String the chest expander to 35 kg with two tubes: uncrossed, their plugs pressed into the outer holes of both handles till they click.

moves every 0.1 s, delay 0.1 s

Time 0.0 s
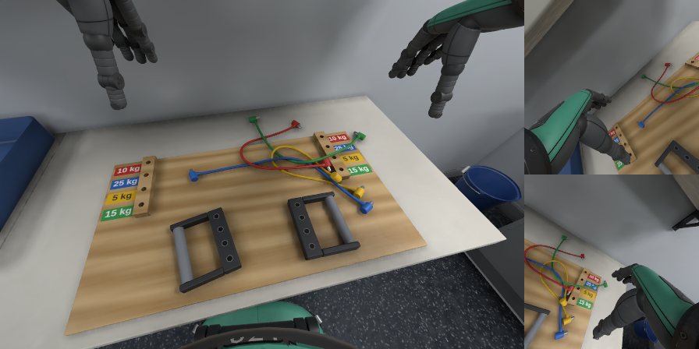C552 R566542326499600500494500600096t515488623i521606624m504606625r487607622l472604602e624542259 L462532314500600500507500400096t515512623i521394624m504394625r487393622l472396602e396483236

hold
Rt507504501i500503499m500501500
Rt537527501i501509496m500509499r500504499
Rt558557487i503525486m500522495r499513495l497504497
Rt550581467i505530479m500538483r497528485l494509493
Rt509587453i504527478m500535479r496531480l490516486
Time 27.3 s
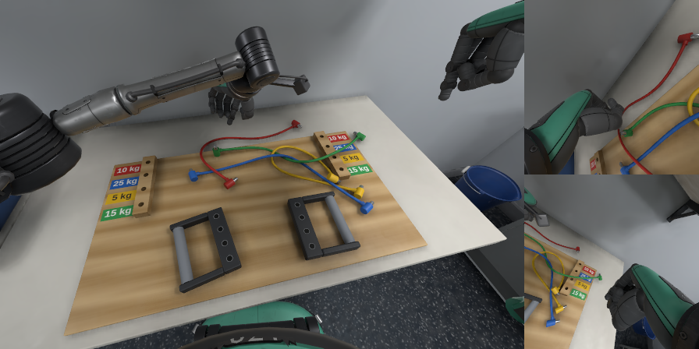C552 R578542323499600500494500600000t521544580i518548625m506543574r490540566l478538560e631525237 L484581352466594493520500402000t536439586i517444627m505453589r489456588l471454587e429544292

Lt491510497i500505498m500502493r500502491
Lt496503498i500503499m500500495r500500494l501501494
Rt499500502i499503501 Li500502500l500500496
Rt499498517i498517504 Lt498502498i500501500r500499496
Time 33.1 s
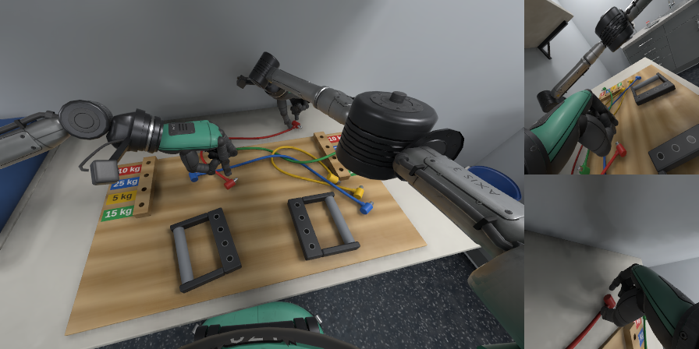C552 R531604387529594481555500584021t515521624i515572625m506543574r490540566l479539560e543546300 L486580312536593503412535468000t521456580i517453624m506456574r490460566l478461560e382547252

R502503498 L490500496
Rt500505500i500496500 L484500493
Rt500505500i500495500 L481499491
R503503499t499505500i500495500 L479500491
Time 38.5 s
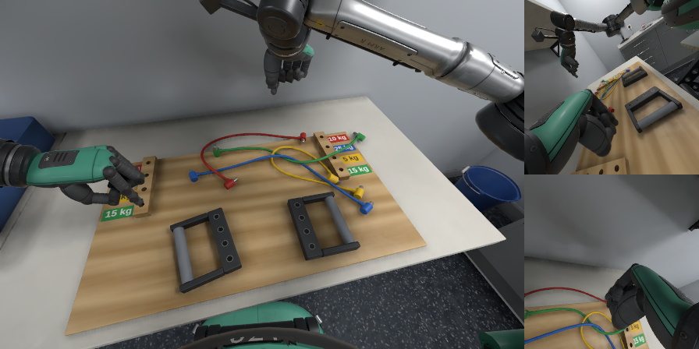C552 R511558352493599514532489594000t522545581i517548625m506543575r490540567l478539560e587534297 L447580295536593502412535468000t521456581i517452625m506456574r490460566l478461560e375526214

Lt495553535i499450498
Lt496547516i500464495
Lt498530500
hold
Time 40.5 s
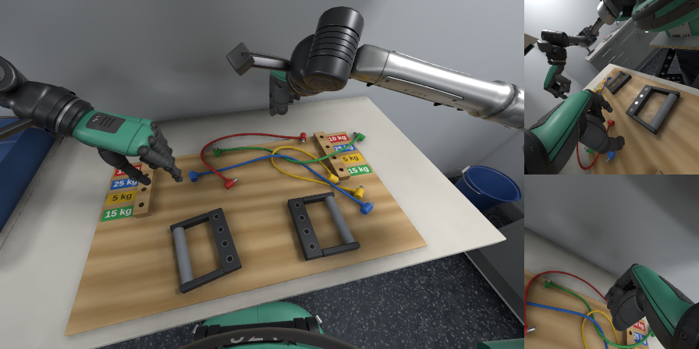C552 R511567344487597518485480597000t521544581i517548625m506543575r490540566l478539560e603540287 L458576305521598498403521510032t515485625i515421625m506456574r490460566l478462560e378543243

R501512488505476502500 L520508515507523506500t500502500i500501500m500501500l501499500
R500513488505476502500 L520511515508522506500t500498500i500503500e523508538
R500514488504476503500 L520513515509522505500t500497499i500505499e524505535
R500515487504476503500 L519517514508521504500t500498500i500502500
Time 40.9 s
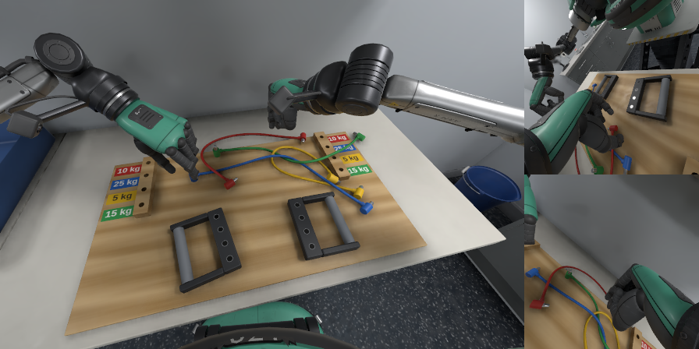C552 R511572339479596520455472585000t521544581i517548625m506543575r490540566l478539560e612542278 L465579311512599502410510542026t515482625i515426625m506457574r490460566l479461560e388549260

R501515487503478503500 L517520513507519503500t500498500i500502500m500499500
R500514487502484503500 L512522509505513502500t500494499i500506499m500499498r500500499l500500499
R500512489501491502500 L507520506504507500500t500498500i500501500m500499500r500500501l500501500
R499509491500495501500 L503515502502503500500i500498500
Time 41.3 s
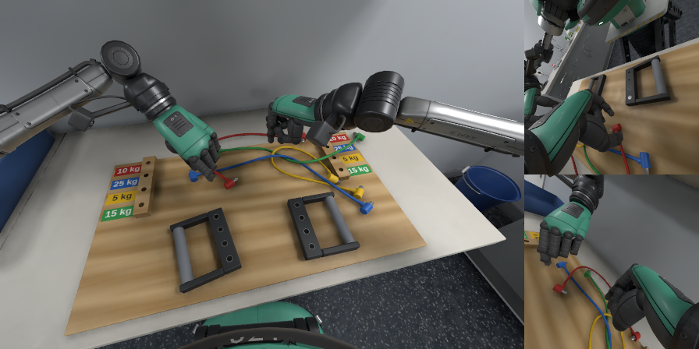C552 R511578334470594517434467567000t521544581i517548625m506543575r490540566l478539560e617543271 L472587317509599509423501564020t515478624i515430625m506456574r490460566l479461559e396552270

R500506494 L501509501t500502501r500500501
R500502498 Lt500501500
R500501499500499500500
hold
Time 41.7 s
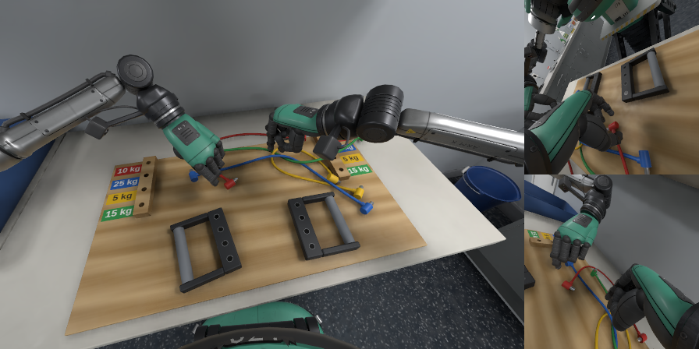C552 R511581332469594516431466564000t521544581i517548625m506543575r490540566l478539560e618544270 L473591317509599510425500566021t515478625i516428625m506456574r490460566l479461560e397554271

hold
hold
L503502501503501497500
L506505501507502494500
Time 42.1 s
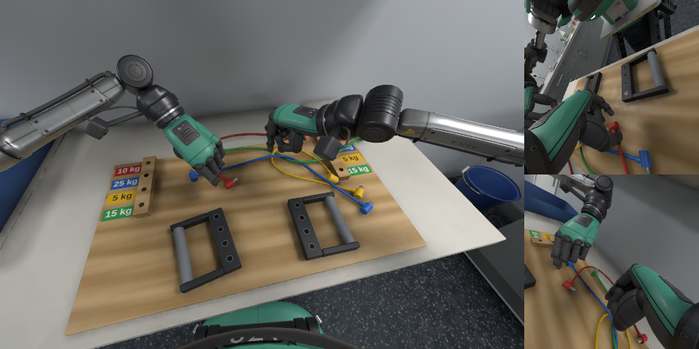C552 R510581332469594516430466563000t521544581i517548625m506543575r490540566l478539560e618544270 L473591317509599510425500566021t515478624i516428625m506456574r490460566l479461560e397554271

L507508501510504491500
R500499500 L507509501513505488500
L506510501514505486500
L505510501514505486500
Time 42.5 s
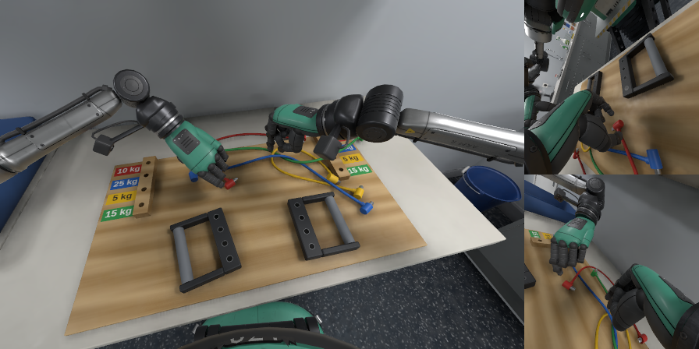C552 R510580332469594516430466563000t521544581i517548625m506543575r490540566l478539560e618544270 L476594319524594524429500570021t515478624i516428625m506456574r490460566l479461560e395557267

L505511501513505487500
L505512501511505488500
L505513501508504491500l500499500
L504513501504502495500e499504495
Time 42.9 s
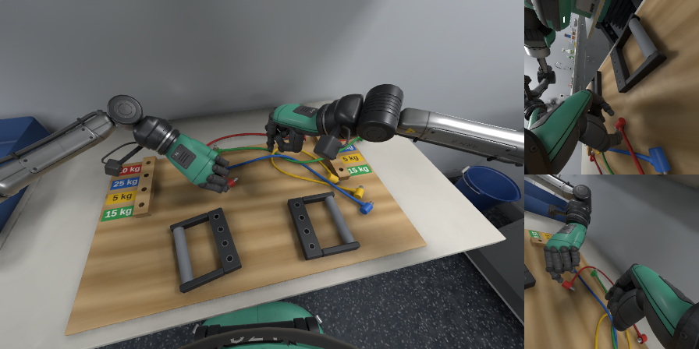C552 R510580332469594516430466563000t521544581i517548625m506543575r490540566l478539560e618543270 L479599319542583536434500575021t515478624i516428625m506456574r490460566l479461560e392561260

L503510501502501498500
L502506500501500499500
L501503500
hold
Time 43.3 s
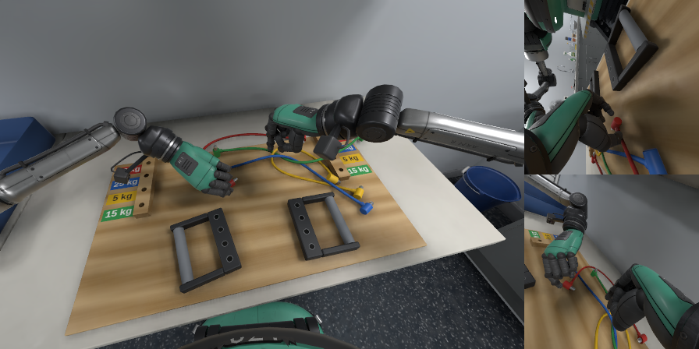C552 R510581332469594516430466563000t521544581i517548625m506543575r490540566l478539560e618544270 L480602320545581538435500576021t515478624i516428625m506456574r490460566l478461560e392562259

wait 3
L501502499
L502504498
L502504498
hold
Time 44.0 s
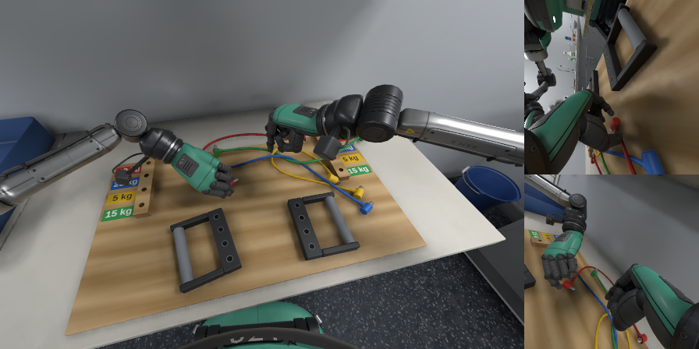C552 R510581332469594516430466563000t521544581i517548625m506543575r490540566l478539560e618544270 L481603320545581538435500576021t515478624i516428625m506456574r490460566l478461560e392563259

hold
hold
hold
L501500501t500495500i500504500
L502500502
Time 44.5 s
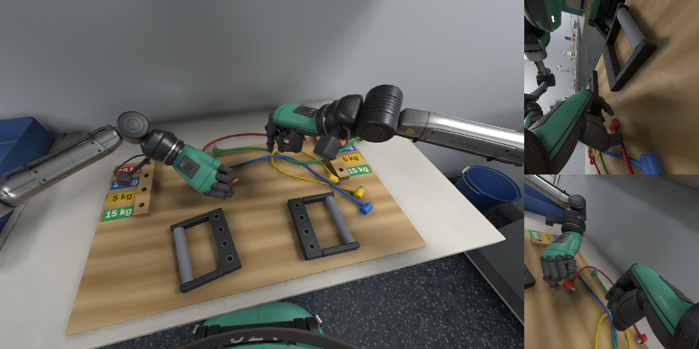C552 R510581332469594516430466563000t521544581i517548625m506543575r490540566l478539560e618544270 L481604320545581538435500576021t515478624i516428625m506456574r490460566l478461560e392563259

L502500502
L501500501t500496500i500504500
Lt500496500
Lt500496500i500504500
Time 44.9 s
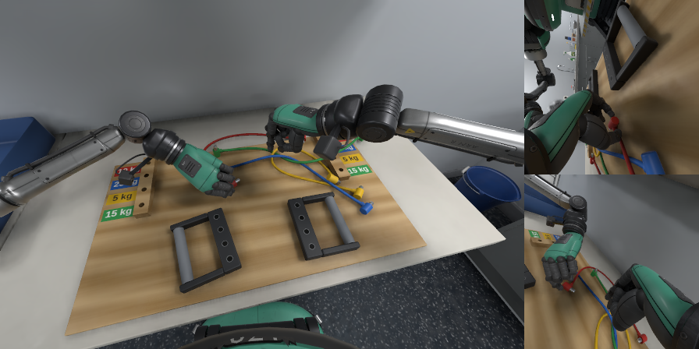C552 R510581332469594516430466563000t521544581i517548625m506543575r490540566l478539560e618544270 L481604320545581538435500576013t515472624i516433625m506456574r490460566l478461560e393563260

Lt500496500i500504500
Lt500496500i500504500
Lt500496500i500504500
Lt499500500i499500500
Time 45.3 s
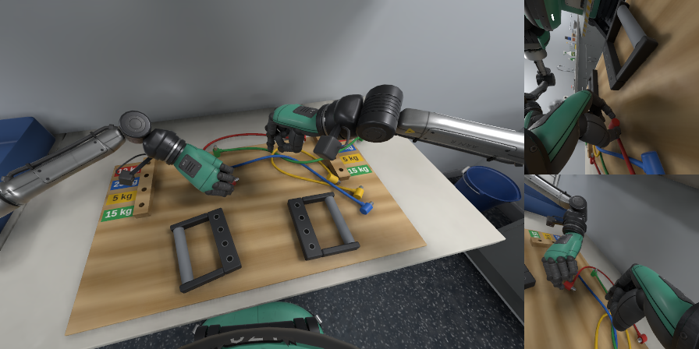C552 R510581332469594516430466563000t521544581i517548625m506543575r490540566l478539560e618544270 L481604320545581538435500576007t516468624i516436625m506456574r490460566l478461560e393563260

Lt500497499i500504499r500500499l500500499
L500498500t501492497i501509497m500500497r500500497l500500497
L501487500499499501500t501489496i502511496l501500497
L502474501498497502500t501490497m500500497r500500497
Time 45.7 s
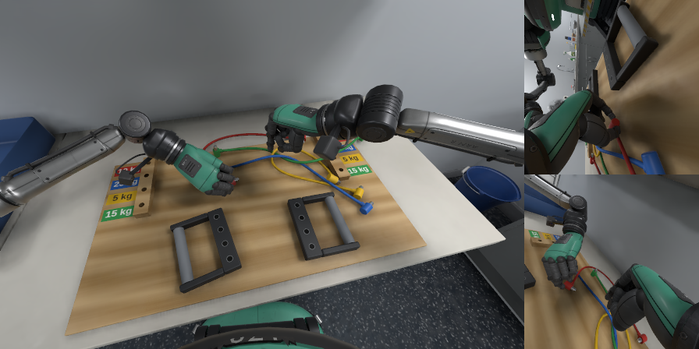C552 R510581332469594516430466563000t521544581i517548625m506543575r490540566l478539560e618544270 L481603320545581538435500576005t515467624i515438625m506456573r490460564l478461558e393563260

L503464504495492505500t501489497m500500497r500500497l501499498
L505462506491486509500m500500497r500500497l501499498
L507463507487483511500i501509498m500500497r500500497l500500498
L508467507486482510500m500500497r500500497l500500498
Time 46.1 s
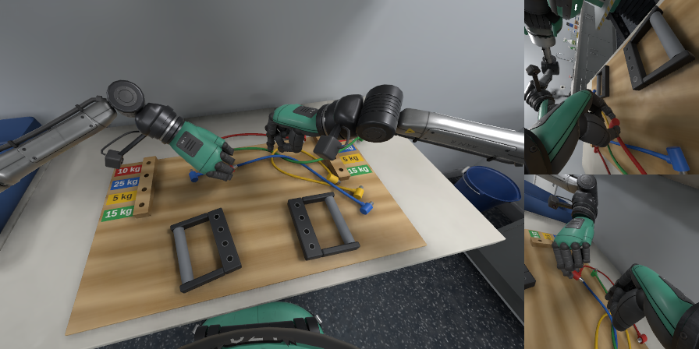C552 R510581332469594516430466563000t521544581i517548625m506543575r490540566l478539560e618544270 L482590322532588536425500566005t515466624i516438625m506456569r490460561l479460555e393559263

L507470508485482509500e511481522
L506472509485481508500t500491497i501511497m500500497r500499497l500499498
L506472509484481508500
L507474510484481507500m500500497l500499498
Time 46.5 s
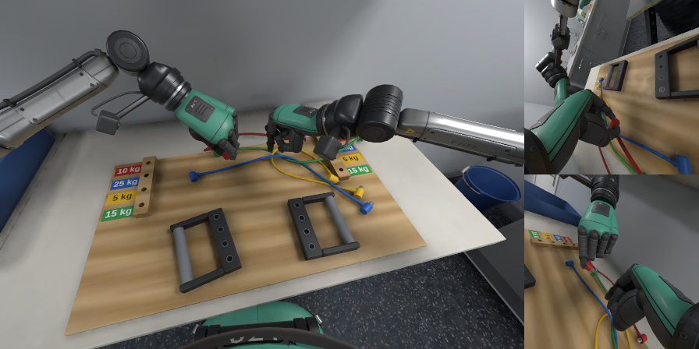C552 R510581332469594516430466563000t521544581i517548625m506543575r490540566l478539560e618544270 L484579325513597523411501545005t515466624i515438625m506456565r490459558l479459553e398552272

L507473511483482505500
L507473512483482504500t501489497m500499498r499499499
L506472512484483503500
L506472512485484502500
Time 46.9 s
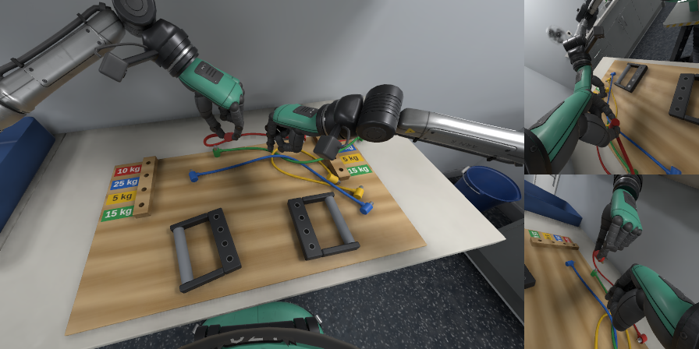C552 R510580332469594516430466563000t521544581i517548625m506543575r490540566l478539560e618544270 L487568328502600501402502521005t515467624i515438625m506455563r490459557l478459551e404546280

L506474511488487501500r500498499
L506478510491490501500
L503487506495494501500
hold
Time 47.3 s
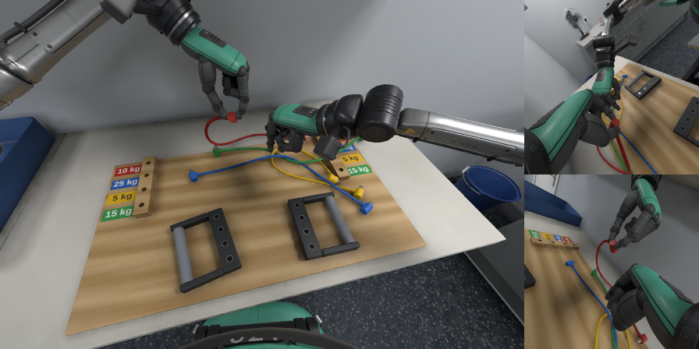C552 R510580332469594516430466563000t521544581i517548625m506543575r490540566l478539560e618544270 L489558332502599486400502503005t515467624i515438625m507455562r490457556l478458551e410541285

hold
hold
hold
hold
